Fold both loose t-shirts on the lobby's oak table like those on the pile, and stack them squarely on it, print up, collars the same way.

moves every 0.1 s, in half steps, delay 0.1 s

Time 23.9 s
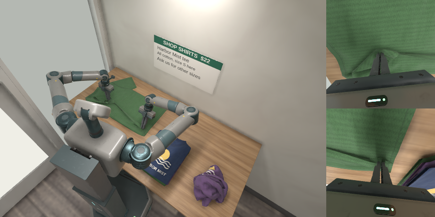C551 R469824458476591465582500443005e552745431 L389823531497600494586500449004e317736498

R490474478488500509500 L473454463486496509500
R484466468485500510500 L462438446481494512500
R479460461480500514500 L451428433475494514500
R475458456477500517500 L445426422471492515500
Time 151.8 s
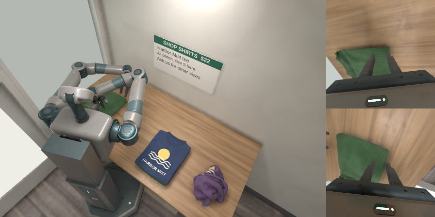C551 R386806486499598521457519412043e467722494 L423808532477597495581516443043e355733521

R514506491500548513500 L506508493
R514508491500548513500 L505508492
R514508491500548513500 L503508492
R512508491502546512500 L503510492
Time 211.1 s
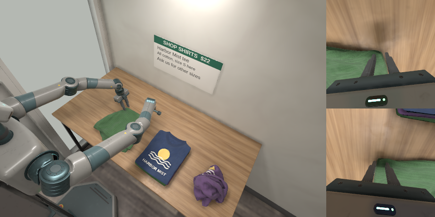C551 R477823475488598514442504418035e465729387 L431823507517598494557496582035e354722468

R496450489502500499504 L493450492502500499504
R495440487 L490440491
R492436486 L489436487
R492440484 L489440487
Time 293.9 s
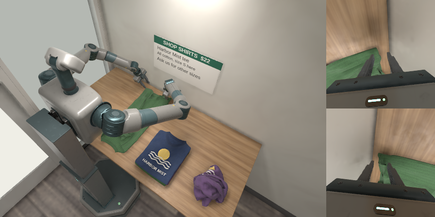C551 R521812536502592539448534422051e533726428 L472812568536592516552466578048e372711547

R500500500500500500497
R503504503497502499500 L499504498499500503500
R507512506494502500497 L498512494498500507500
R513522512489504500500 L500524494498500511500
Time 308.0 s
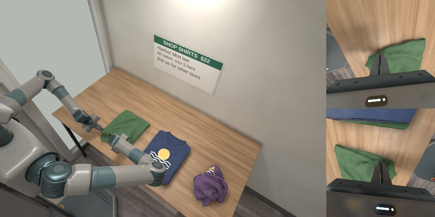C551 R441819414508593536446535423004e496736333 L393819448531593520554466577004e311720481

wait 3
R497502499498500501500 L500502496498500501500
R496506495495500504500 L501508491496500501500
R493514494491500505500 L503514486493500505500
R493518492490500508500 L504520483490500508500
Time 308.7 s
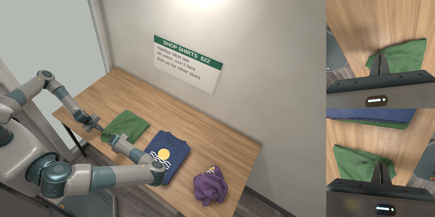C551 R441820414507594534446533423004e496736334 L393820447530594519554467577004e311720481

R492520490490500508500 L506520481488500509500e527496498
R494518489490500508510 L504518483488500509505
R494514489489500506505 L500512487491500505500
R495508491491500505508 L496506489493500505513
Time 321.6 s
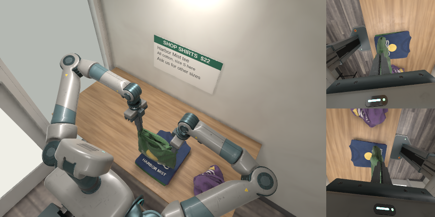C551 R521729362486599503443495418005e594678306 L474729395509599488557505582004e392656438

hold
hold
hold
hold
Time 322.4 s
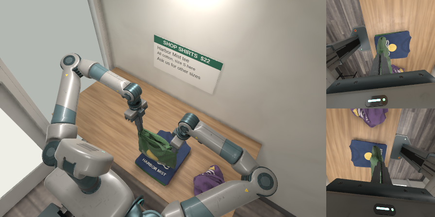C551 R521729362486599503443495418005e594679306 L474729395509599488557505582004e392656438

hold
hold
hold
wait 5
R491500488498500501500 L491498488496500501500
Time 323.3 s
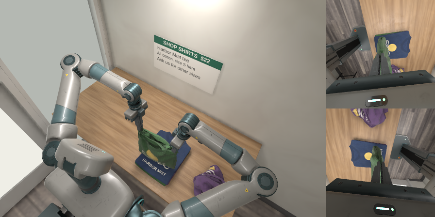C551 R521729362486599503443495418005e594679306 L474729395509599488557505582004e392656438

R485500476495500504500 L485500476495502504500
R471502457490500508500 L471502457490502508500
R460502440486500509500 L460502440486502509500
R450504423482500513500 L450504425482500513500
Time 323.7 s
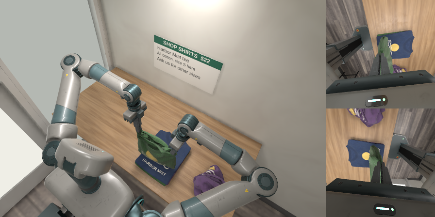C551 R519729358484599501443491418005e594679305 L472729391506599485557509582004e392656438

R442506415480500514500 L443506417478500515500e499508503
R442508413478502515500 L440508416478500515500
R443510417480502514500 L444510419480502514500
R452510430482500513500e503516497 L453510432482502513500
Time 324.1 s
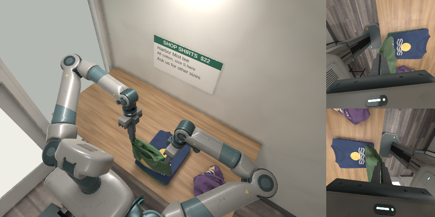C551 R511730347478597492444480420005e594680305 L465730380500597476556520580004e392657439

R462514444485500510500e505514496 L462514446485502510500
R475524462490500508500 L475524462490500508500
R485536476493500505500 L485536476493500505500
R491550486 L490550485
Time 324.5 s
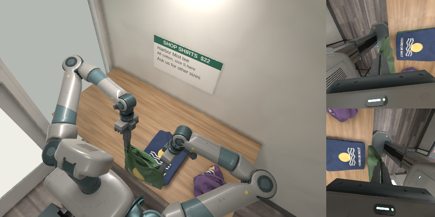C551 R505734337471594483445470422004e595683305 L458734370494594467555530578004e393659439

R494560489 L492560490496500501500
R495560493498500501500 L495560493
R496554495 L497554497
R500538500 L501538502e508520503
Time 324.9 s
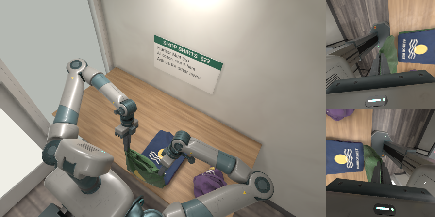C551 R504743336470594482445468423004e595689304 L457743369493594465555533577004e394666441

R505526509 L505526509e505514502
R514514520 L513514518
R522510530 L521510528
R528508541 L528508541
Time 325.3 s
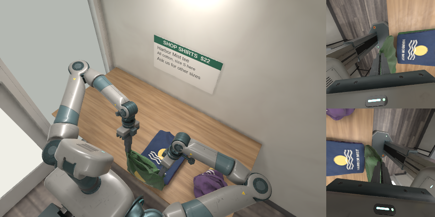C551 R505747338470594482445468423004e595694304 L458747371493594465555533577004e395668442

R532506546 L533506547
R534506549 L534506549
R534508549 L534506549
R533510547e500504504 L533510547
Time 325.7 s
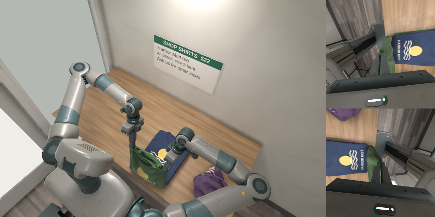C551 R510749345470594481445467423004e595695304 L464749378493593465555533577004e396671442

R535512547 L533512547e513510501
R535514547 L533514547
R535516549 L534516549
R534520549 L535520549
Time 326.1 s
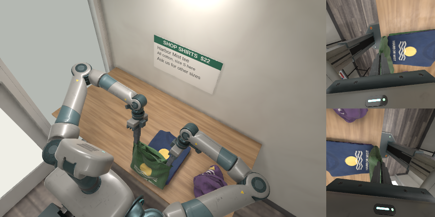C551 R516751353470594481445467423004e595696305 L469751386493593465555533577004e397673443

R534522551 L536522550
R536524550 L536524550
R536524550 L536524550
R535526549 L534526551
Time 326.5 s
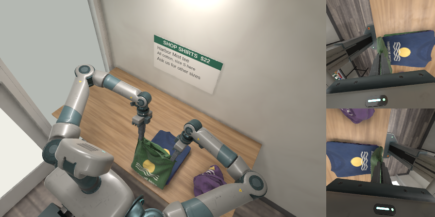C551 R521754361470594481445467423004e594698307 L474754394493593465555533577004e400676443

R534528549 L536528550
R536532550500500500500 L536532550e530518499
R536534550 L536534550
R536538550 L534536551500500500500
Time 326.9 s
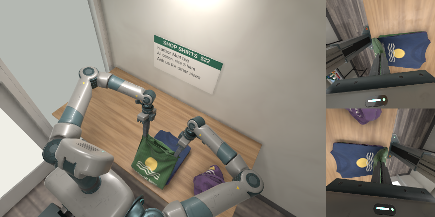C551 R528759370470593481445467423005e592701310 L481760403493593465555533577004e404679443

R535538549500500500500 L534538551
R534540549 L534540549499500503500
R533540547498500501500 L533542547
R530542544 L532542546
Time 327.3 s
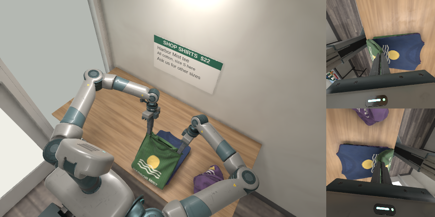C551 R533766378469593481446466423005e590704314 L487766411492593464555534576004e409683443

R531542542 L531542542
R528544541 L529542543
R528544541500500500500 L527544539500500500500
R527544539e480514531 L526544540
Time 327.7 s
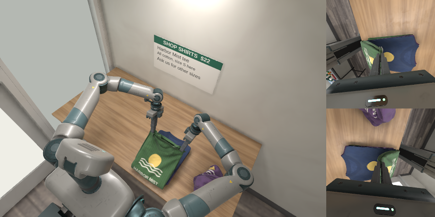C551 R538773386469593479446465423005e588708318 L492773419491593464554535576004e414688443

R527546537 L527546537
R526546535 L525546538500500500500
R523546534500500500500 L525546533
R523546534 L523546534498500501500
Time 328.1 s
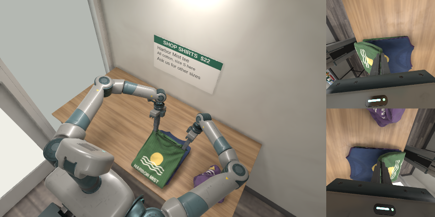C551 R543781392468593479446464424005e585710323 L496781425491593463554536576004e420694442

R523548534498500501500 L523548532
R523550532 L520550531
R521550528 L520550531
R519548527500500500500 L519548527501500502500
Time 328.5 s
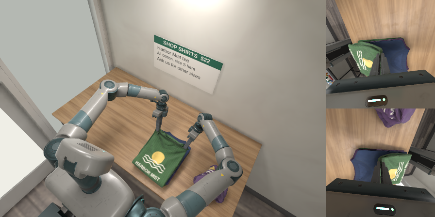C551 R547789398468592478447463424005e581714328 L500789430490592462554537576004e426700440

R517546523 L518546525
R514544520498500501500 L516544520498500501500
R513544518 L513542518
R511540517498500501500 L511540517498500501500
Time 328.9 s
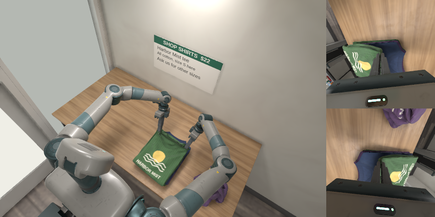C551 R549796401467592477447462424005e576718332 L503796434490592462554538575004e432706437

R510538515 L510538515
R508530510 L507530512
R507524506 L505522507
L501512504
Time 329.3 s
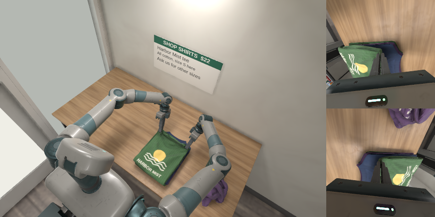C551 R551803404467591476447461425005e572721336 L505803437489591460554539575004e437711434

hold
hold
hold
hold
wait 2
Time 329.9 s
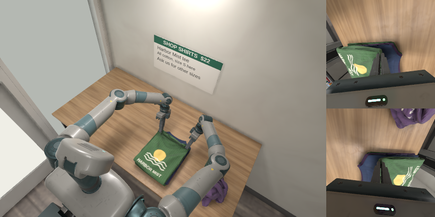C551 R552804405467591477447461425005e571722337 L505804438489591461554538575004e438712434

R499498498
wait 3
L499498496
R495496493 L495498493 B502500500
R493496488 L493498488 B505500500
R490498485 L490498485 B508500500
R487500482 L486498480498498501500 B510500500
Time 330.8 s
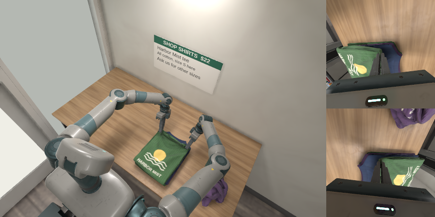C551 R552804405467592477447462424005e572722337 L505804438489591461554538575004e438712435

R483500477 L483498477e488494507 B512500500
R480498469 L481498471 B513500500
R478496465 L477496468500500500500 B514500500
R476496464 L476496464 B515500500
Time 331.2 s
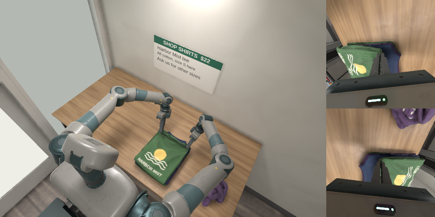C551 R553804406467592477447462425005e577722338 L506804439489591460553539575004e437711440

R476498464 L475496462 B515500500
R476498464499502503500 L476498464 B515500500
R476498464 L476498464 B515500501
R478496465 L477498466 B514500501
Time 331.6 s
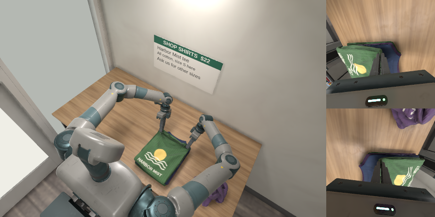C551 R553804406467591477447462425005e584723338 L506804439489591461553539575004e436709447

R478498470 L478498470 B512500500
R481498473 L481498473 B510500500
R485498476 L483496477 B509501500
R488496481 L487498482 B507500500
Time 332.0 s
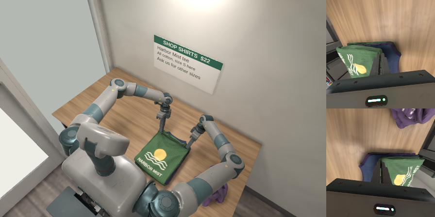C551 R552804406466591477447461425005e590723339 L506804438489591461553539575004e435709453

R491498488 L489498489
hold
hold
hold
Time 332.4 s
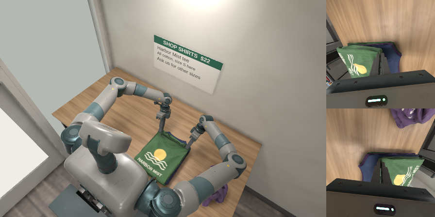C551 R552804405466591477447461425005e592723339 L505804438489591460553539575004e434708455

L499498498
R499498498
hold
hold
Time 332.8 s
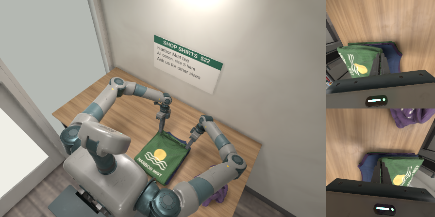C551 R552804405466591477447461425005e592723339 L505804438489591461553539575004e434708455

hold
hold
hold
hold
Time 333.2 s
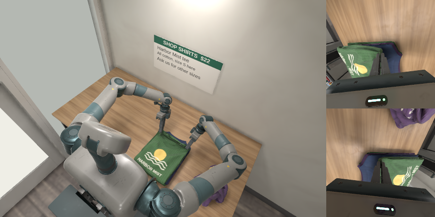C551 R552804405466591477447461425005e592723338 L505804438489591461553539575004e434708455

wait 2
R500502500498500501500 L499500498497500503500
R501504502495498504500 L500504500495500504500
R505510507489498506500 L504510505490498508500
R509516512485498510500 L505516507485498510500
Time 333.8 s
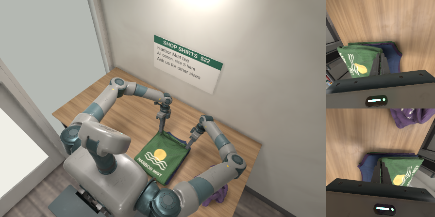C551 R552804405466591476447460425005e591724339 L505804438489591460553540575004e435709455

R509520514481496512500 L506520511482498513500
R510522515479496512500 L508522510480498514500
R510522515479496512500 L508522510480496514500
R509520514482496513500 L507518508482496513500
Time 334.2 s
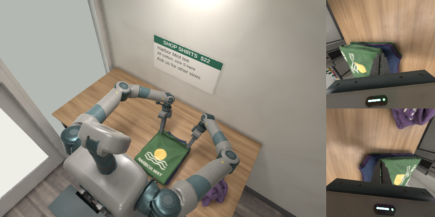C551 R554807407460586467451450429005e585726347 L507807439483585451549550571004e442715451

R506514511485498510500 L504514505485498512500
R505510507489498506500 L503510503490498508500
hold
hold
